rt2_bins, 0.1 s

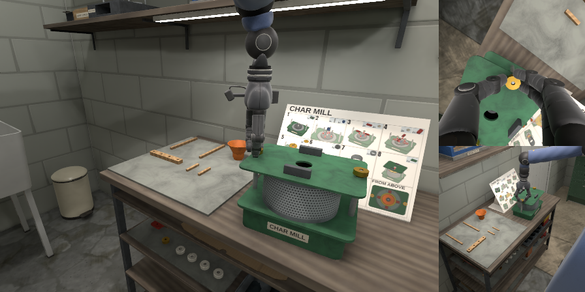R 833 -349 199, 1 0 -100, 71 70 1, 16, tips 0 -20 176, 15 11 175, -15 24 178. Base. Camera 351 -758 433, 61 71 -35, 76 -65 1

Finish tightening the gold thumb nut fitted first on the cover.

0 128 128 128 128 128 128 254 128 128 128 128 128 128 128 128 128 128 128 128
